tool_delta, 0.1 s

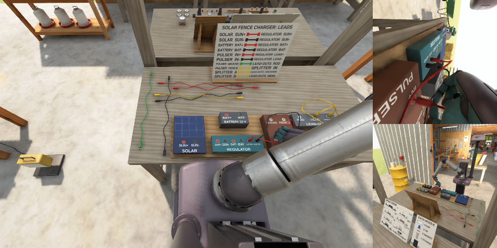R 456 692 325, -15 62 77, -99 -3 -17, 0, tips 17 35 107, 18 55 109, 6 43 74, -10 40 66, -22 40 59. Base. Head 0 62. Camera 1643, 0 88 47, 100 0 0

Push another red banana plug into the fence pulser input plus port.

R500500500t504520485i505482484m500500497r500500497l501500498 B500500500
